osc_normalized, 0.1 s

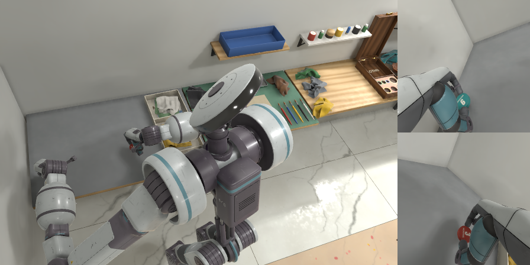R 566 61 51, 3 1 -100, 100 8 4, 22, tips 24 28 134, 25 87 135, 8 55 81. L 621 480 44, 2 1 -100, -93 -37 -2, 22, tips 25 -29 133, 26 -88 136, 9 -55 82. Base. Camera -381 511 1531, 45 -42 -78, -58 -81 10

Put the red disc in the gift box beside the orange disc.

[-0.031, -0.051, 0.023, 0.000, 0.000, 0.000, 0.69, 0.000, 0.000, 0.000, 0.000, 0.000, 0.000, 0.000, 0.000, 0.000, -0.007, -0.035, 0.021, 0.004, 0.004, -0.007, 0.88, 0.000, 0.000, 0.000, 0.000, 0.000, 0.000, 0.000, 0.000, 0.000, 0.000, 0.000, 0.000]
